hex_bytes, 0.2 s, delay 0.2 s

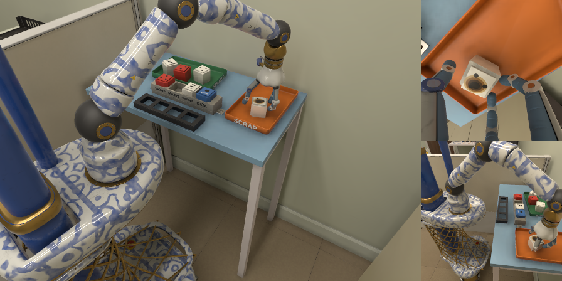R 199 600 852, 0 100 1, 98 0 -19, 69, tips 0 -78 148, 20 13 146, -22 13 146. Base. Camera 1527, 0 67 74, 100 0 0

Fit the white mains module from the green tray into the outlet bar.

8018017C38008008007AF800800800800800800800800800800800800
